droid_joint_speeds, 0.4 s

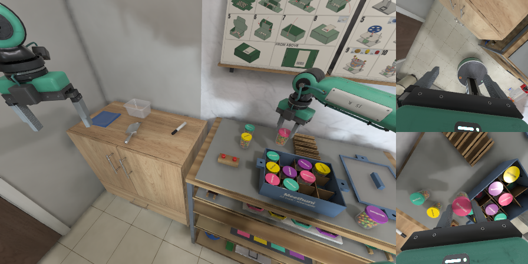R joints 95 66 -89 99 -88 95 -84, 576 -427 167, 1 -1 -100, -89 -45 -1, 46. L joints 130 55 -106 109 117 -98 53, 501 284 333, 0 0 -100, 0 -100 0, 110. Torso joints 617. Base. Camera 140 -12 568, 76 -10 -64, -14 -99 0

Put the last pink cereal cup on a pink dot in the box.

[-0.04, 0.35, 0.05, 0.50, 0.02, 0.01, 0.15, 0.61, -0.01, 0.00, 0.00, -0.01, 0.00, 0.00, -0.01, 0.00, 0.000, 0.000, 0.000, 0.000]
